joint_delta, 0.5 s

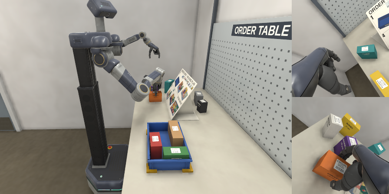R joints 13 49 -73 81 69 -67 -37, 411 99 916, -1 0 -100, -6 100 0, 66, tips 15 6 124, 24 87 125, 6 87 125, -10 40 66, -21 39 59. L joints 95 91 -67 104 92 -75 7, 422 418 1171, 0 0 -100, -100 5 0, 51, tips 15 -1 124, 15 -92 126, 6 -44 74, -10 -40 66, -21 -40 59. Torso joints 653. Base. Camera 336 -1151 1421, -1 92 -40, 100 0 -2

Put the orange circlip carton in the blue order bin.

R500498499498499502497476t500513500i500487500m500487500r500500501l499500500 L500500500500500500500499t500500500i500500500m500500500r500500499l500500500 B500500500
